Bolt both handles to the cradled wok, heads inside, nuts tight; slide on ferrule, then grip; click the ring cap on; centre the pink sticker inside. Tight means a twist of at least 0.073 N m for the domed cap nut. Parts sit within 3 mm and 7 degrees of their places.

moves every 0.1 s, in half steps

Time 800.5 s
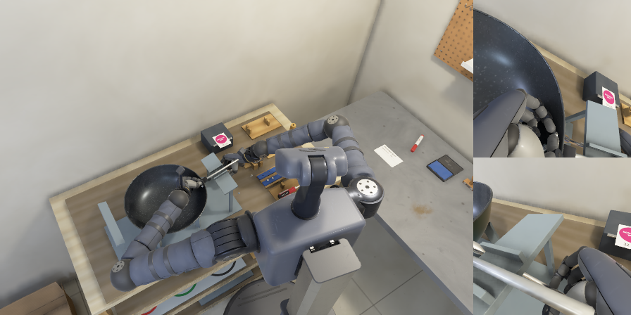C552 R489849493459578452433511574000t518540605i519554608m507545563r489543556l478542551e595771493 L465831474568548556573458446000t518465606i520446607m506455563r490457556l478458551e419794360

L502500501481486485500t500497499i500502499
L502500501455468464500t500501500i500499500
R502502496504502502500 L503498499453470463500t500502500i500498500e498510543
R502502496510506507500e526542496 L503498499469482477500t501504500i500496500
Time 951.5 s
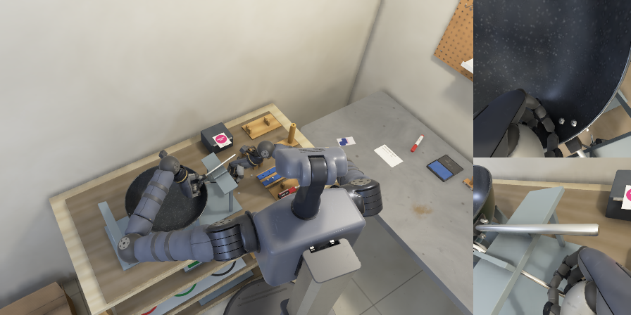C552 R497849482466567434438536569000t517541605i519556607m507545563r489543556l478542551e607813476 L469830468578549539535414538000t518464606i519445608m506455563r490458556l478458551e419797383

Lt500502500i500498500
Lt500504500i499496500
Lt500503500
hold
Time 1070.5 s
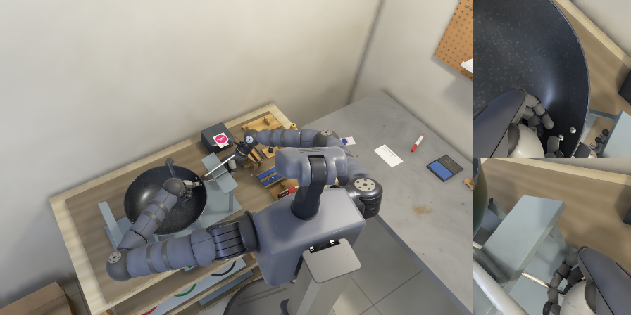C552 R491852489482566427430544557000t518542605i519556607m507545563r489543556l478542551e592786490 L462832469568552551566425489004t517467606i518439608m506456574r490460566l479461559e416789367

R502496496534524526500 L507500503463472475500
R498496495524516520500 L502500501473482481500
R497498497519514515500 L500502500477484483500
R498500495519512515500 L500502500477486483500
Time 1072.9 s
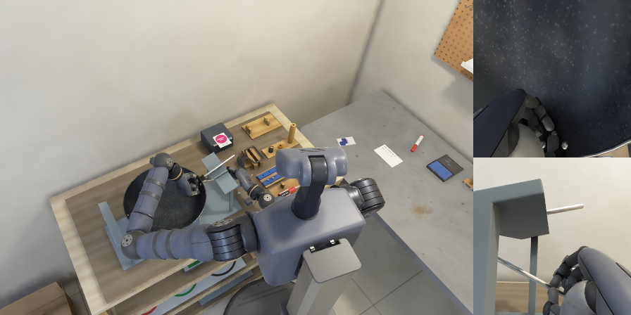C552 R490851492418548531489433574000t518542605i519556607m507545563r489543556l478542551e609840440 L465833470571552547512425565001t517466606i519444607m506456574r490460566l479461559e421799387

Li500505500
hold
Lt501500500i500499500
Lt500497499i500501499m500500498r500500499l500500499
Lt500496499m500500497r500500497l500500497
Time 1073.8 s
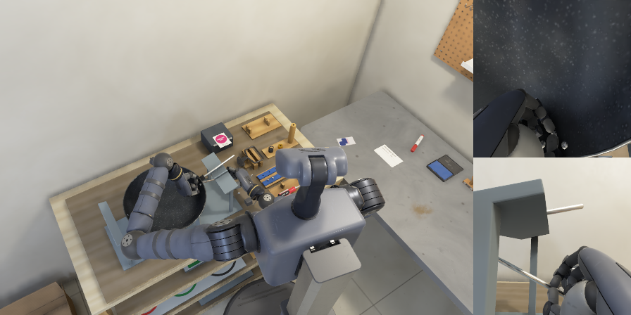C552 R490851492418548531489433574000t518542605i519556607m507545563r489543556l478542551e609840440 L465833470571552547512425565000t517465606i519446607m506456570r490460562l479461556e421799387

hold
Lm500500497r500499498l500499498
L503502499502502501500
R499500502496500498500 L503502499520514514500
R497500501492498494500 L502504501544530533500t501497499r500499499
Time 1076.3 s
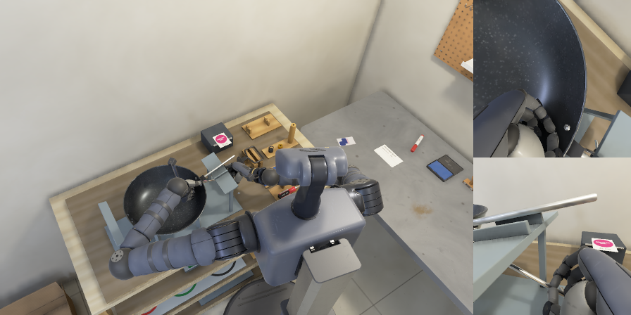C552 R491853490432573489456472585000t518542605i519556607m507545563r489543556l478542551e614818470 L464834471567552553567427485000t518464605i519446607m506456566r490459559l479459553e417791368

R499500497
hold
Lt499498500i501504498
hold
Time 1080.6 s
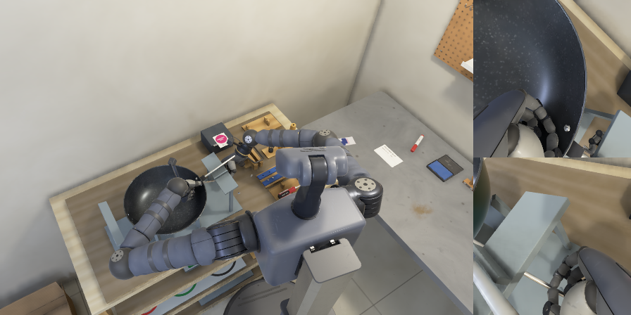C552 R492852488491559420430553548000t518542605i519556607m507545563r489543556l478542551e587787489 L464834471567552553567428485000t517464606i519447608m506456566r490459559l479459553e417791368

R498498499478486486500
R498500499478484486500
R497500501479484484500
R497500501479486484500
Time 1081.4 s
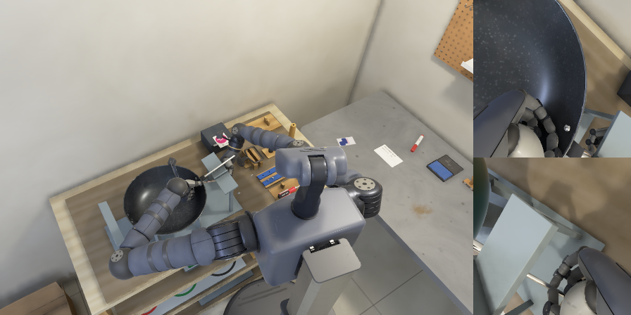C552 R492851487512539409435572522000t518542605i519556607m507545563r489543556l478542551e561790478 L464834471567552553567427485000t517464606i519447607m506456566r490458559l479459553e417791368

hold
hold
L500500500475484482500t500498499i500502499
R502500501 L501498498450466464500t500499500i500501500
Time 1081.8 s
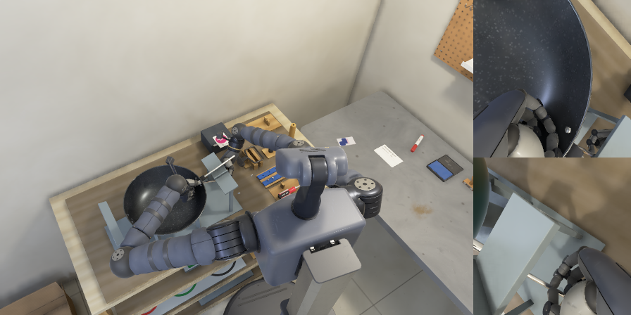C552 R492851487511539409435572523000t518542605i519556607m507545563r489543556l478542551e562790478 L464834470568552552561421500000t517464606i519447608m506455565r490458558l478459552e417792370

L501498498438460457500t500501500i500499500
R501502503502500501500 L500498500436460456500t500503500i500497500l500500501
R499500502508506506500 L500496500452470465500t500505501i499495500
R502498501517510512500 L500496500470482478500i499496500
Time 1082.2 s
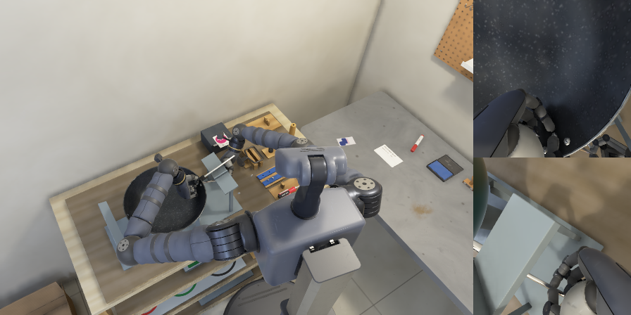C552 R492852487508543410433569527000t518542605i519556607m507545563r489543556l478542551e565790480 L464833470570552549531416545003t517467607i519443608m506455565r490458558l478459553e419796381

R504498500520514514500 L503496499478486486500t500502500
R503498499521514516500e576486532 L503498499478486486500t500499499i499497500m500502504r501502503l501501502
R501498498521514516500 L500500500478486486500i500497500m500501504r501501504l501502503
R501498498520514514500 L498500499481488485500m500500502r500500504l500501502
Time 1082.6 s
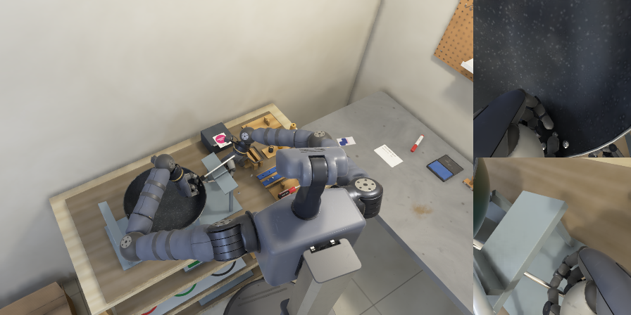C552 R492852487494557418430556545000t518542605i519556607m507545563r489543556l478542551e582788488 L464833470571553547517423561004t517467606i518440608m506456568r490459561l479461555e420798385

R503498499525518518500 L500500500485492489500m500500502r500500504l500500502
R503498499533522524500 Lm500500505r500500502l500500502
R503500499539526526500 Lr500500502
R501498498537524525500 Lm500500504r500500502l501500502
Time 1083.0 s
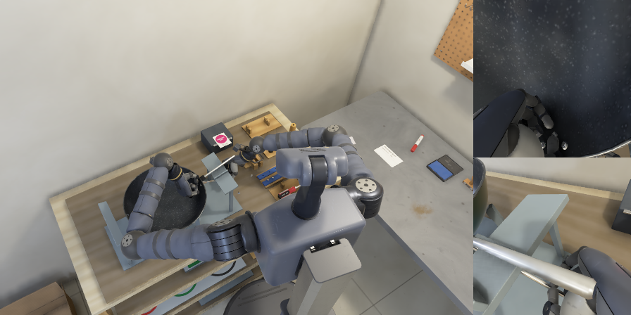C552 R491853489470573438432530567000t518542605i519556607m507545563r489543556l478542551e595783491 L465833470571552547513425565004t517467606i518439608m506456573r490459564l478461557e421799387

R500496496528518521500e515450511
R501498494519512517500 Lr500501501l500500502
R499500493516510514500 Lr500501501l500500501
R499500497516512514500
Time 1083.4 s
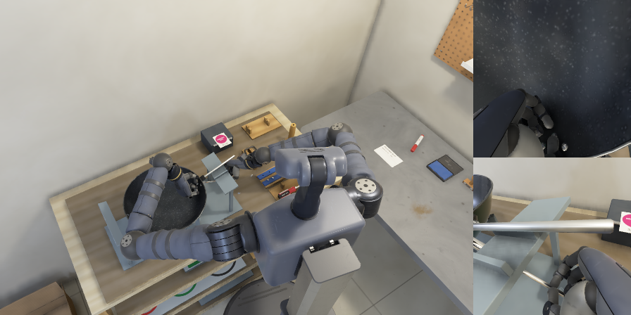C552 R491853488456577453436511576000t518542605i519556607m507545563r489543556l478542551e600780492 L464833470571552547513425565004t517467606i518439608m506457574r490460566l479461559e421799387

R502498501518512515500
R502498501520512514500
R499500502520512514500e533588460
R498500499525516518500
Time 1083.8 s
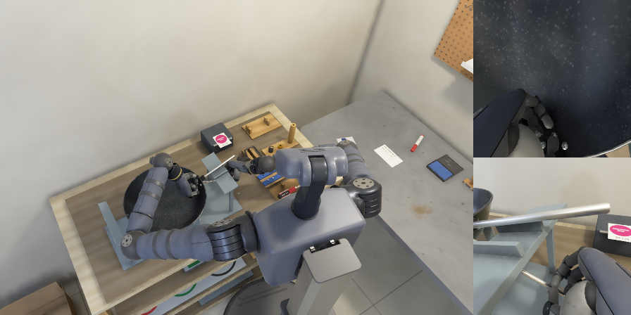C552 R490853489445577469444493582000t518542605i519556607m507545563r489543556l478542551e609798485 L464833470571552547513425565004t517467606i518439608m506457574r490460566l479461559e421799387

R501502498533522524500
R503500499538526528500
R501500498538526528500
R499500497535522525500
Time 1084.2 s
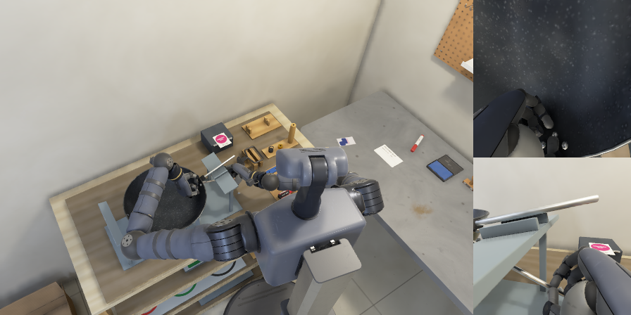C552 R490852490428569500463462585000t518542605i519556607m507545563r489543556l478542551e614823466 L465833470571552547513425565004t517467606i518439608m506457574r490460566l479461559e421799387

R497502497531520523500e492584387 L502502501
R497500497530518522500e480580370 L502502501500498500500
R499502497528518521500 L502500501
R502504496522516514500e469550389 L502500501
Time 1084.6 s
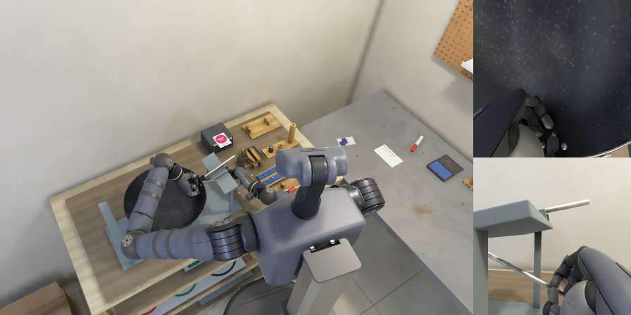C552 R490852490420555523482441578000t518542605i519556607m507545563r489543556l478542551e610839441 L465833470571552547512425565004t517467606i518439608m506457574r490460566l479461559e421798387

hold
Lt500500501
Li499500500
hold
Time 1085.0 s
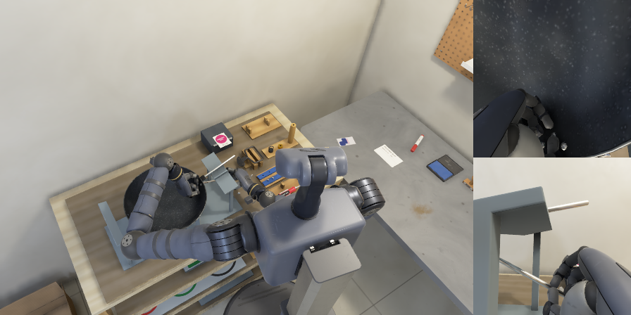C552 R490852490420553526484438577000t518542605i519556607m507545563r489543556l478542551e608842434 L465833470571552547512425565004t517467606i518439607m506457574r490460566l479461559e421799387

hold
hold
hold
hold
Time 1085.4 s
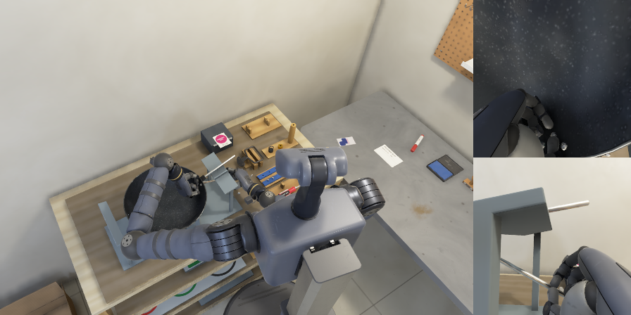C552 R490852490420553526484438577000t518542605i519556607m507545563r489543556l478542551e608842434 L465833470571552547512425565004t517467607i518439608m506457574r490460566l479461559e421799387

R501498498 L502500501
Lt501500500
hold
hold
L503500499
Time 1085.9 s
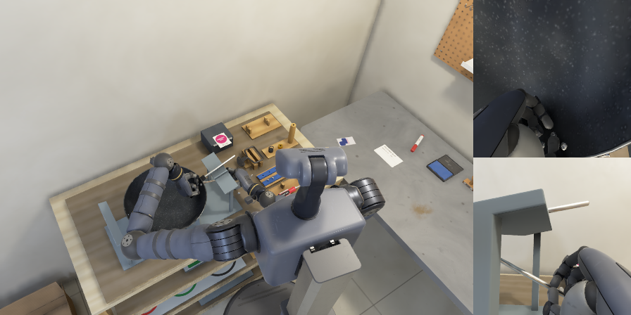C552 R490852490420553526484438577000t518542605i519556607m507545563r489543556l478542551e608842434 L465833470571552547512425565004t518467606i518439607m506457574r490460566l479461559e421799387

L505500498i500500501
hold
hold
R498498499 L503500499
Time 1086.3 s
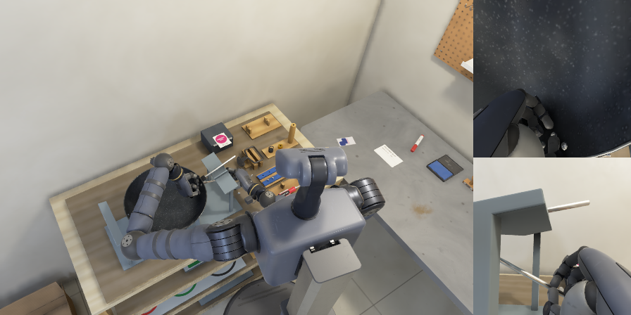C552 R490852490420553526484438577000t518542605i519556607m507545563r489543556l478542551e608842434 L465833470571552547512425565004t518467607i518440608m506457574r490460566l479461559e421799387

hold
Lt499496500i500504500
Li500505500
Lt500496500i501505500
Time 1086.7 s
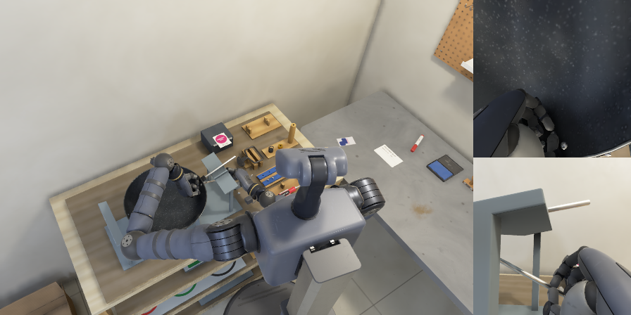C552 R490852490420553526484438577000t517542605i519556607m507545563r489543556l478542551e608842434 L465833470571552547512425565000t517464607i519444608m506457574r490460566l479461559e421799387

Lt500502500i500505500
Li500505500
Lt500500499i500501499
Lt501496498i501502498m500500497r500500497l500500498
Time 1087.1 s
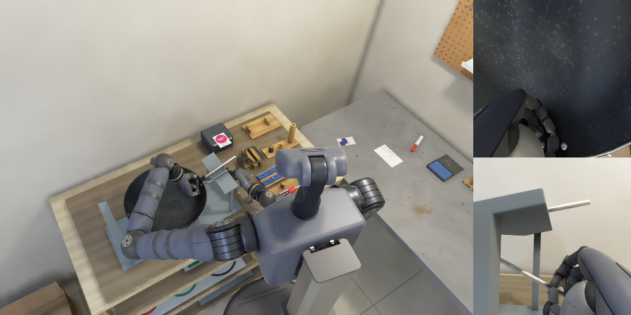C552 R490852490420553526484438577000t517542605i519556607m507545563r489543556l478542551e608842434 L465833470571552547512425565000t517465606i519446608m506457574r490460566l479461559e421799387

hold
Lt500496499i500503499m500500497r500500497l501500497
Lm500500497r500500497
Lm500500497r500500497l501499498
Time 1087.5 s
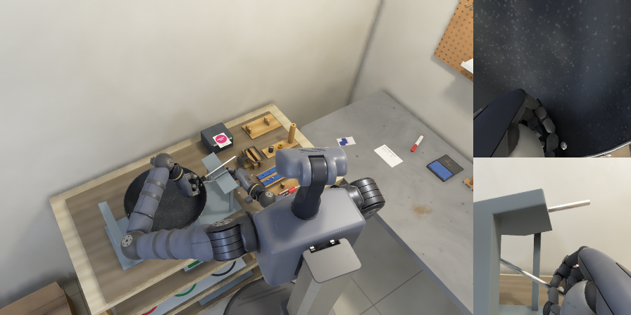C552 R490852490420553526484438577000t517542605i519556607m507545563r489543556l478542551e608842434 L465833470571552547512425565000t517464606i519446608m507456570r490460562l479461556e421799387

Lm500500497r500500497l500500498
hold
Li501504498m500500497r500499498l500499498
hold
L502500501505504502500
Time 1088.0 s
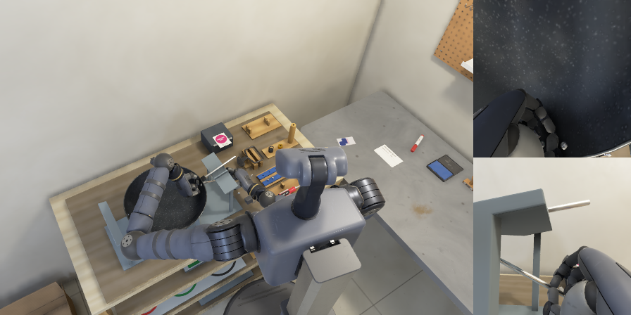C552 R490852490420553526484438577000t517542605i519556607m507545563r489543556l478542551e608842434 L465833470571552547512425565000t517464606i519446608m507456566r491459559l479460553e421799387

R500498500494494495500 L502502501527518519500
R500498500485488489500 L500502500550532536500
R500496500480486486500 L500502500564540544500
R498498499478486486500 L500502500566544547500e485474441
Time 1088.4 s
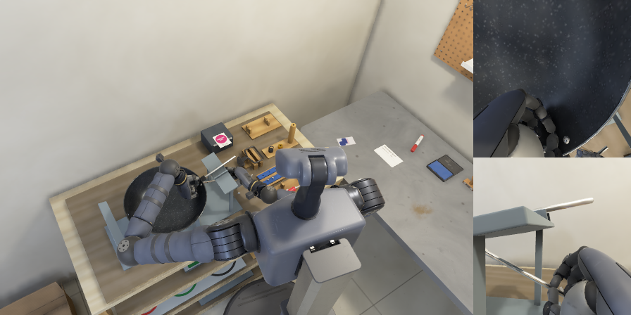C552 R490852490422560516475447581000t517542605i519556607m507545563r489543556l478542551e612837445 L465833470569553549540415534000t517464606i519446608m507456566r491459559l479459553e419796379

R498498499479486484500 L500502500566542547500
R498498499477486483500 L500502500560538542500
R498496499477484483500 L503502499537524525500
R498496499478484486500 L502500501513510510500
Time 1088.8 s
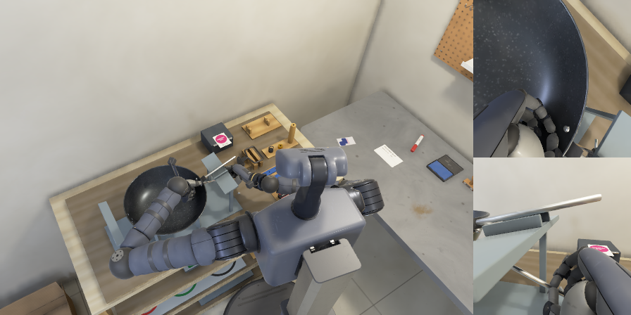C552 R490852489429570497461464585000t517542605i519556607m507545563r489543556l478542551e614827462 L465834470567552552567427486000t517464606i519446608m507456566r491459559l479459553e417791368

R498496499484490491500
hold
hold
hold
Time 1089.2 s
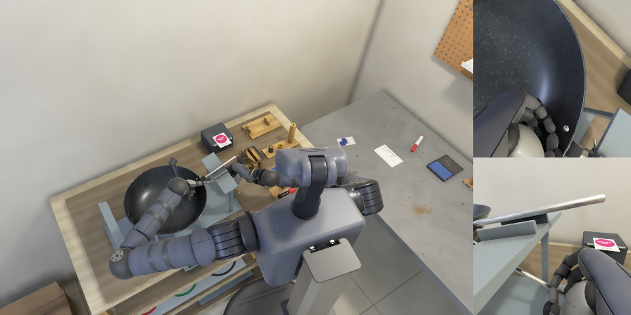C552 R490852489432573489456472585000t517542605i519556607m507545563r489543556l478542551e614822467 L465833470567552552568428485000t517464606i519446608m507456566r491459559l479459553e417791368

R496498498488492492500
R496498498475482482500
R497494503470478478500
R496494500469480477500
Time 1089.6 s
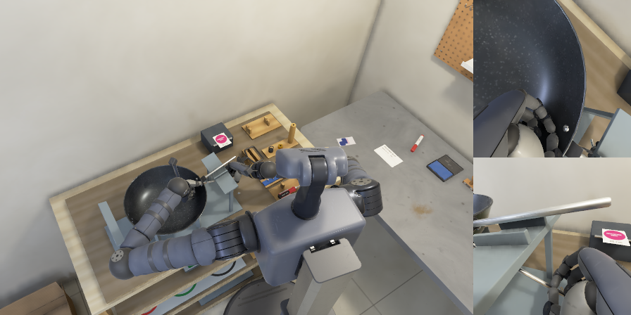C552 R490853488443577472445489583000t517542605i519556607m507545563r489543556l478542551e612809478 L465833470567552552568428485000t517464606i519446608m507456566r491459559l479459553e417791368

R496496500468480479500e460394563
R497496501470480480500
R498494505472482479500e457428531
R497496503472484479500e462472511
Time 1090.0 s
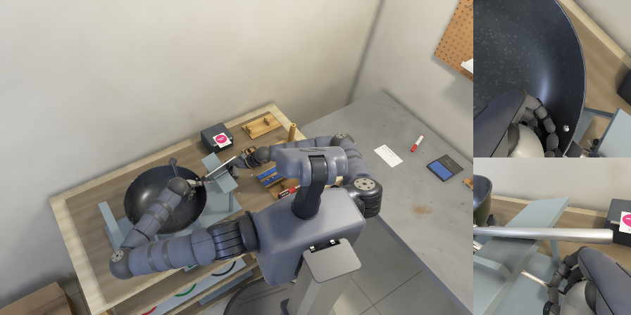C552 R491853488460576448435517574000t517542605i519556607m507545563r489543556l478542551e603790489 L465834470567552552567428485000t517464606i519446608m507456566r491459559l479459553e417791368

R497498501471482481500
R498498499470480480500
R498498499468480479500
R498498499468480479500
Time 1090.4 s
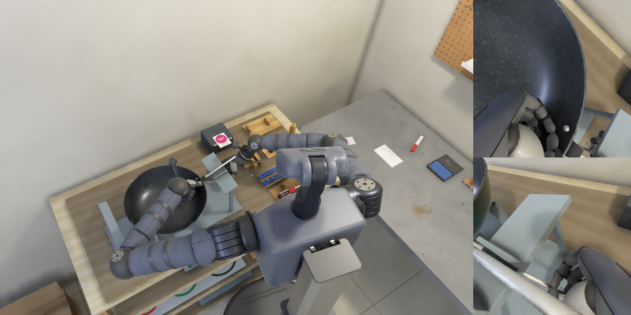C552 R491852488480566428430542558000t517542605i519556607m507545563r489543556l478542551e594791488 L465834470567552552567428485000t517464606i519446608m507456566r491459559l479459553e417791368

R496498498468480479500
R496500498469480477500
R496500498471480481500
R496498498475484482500
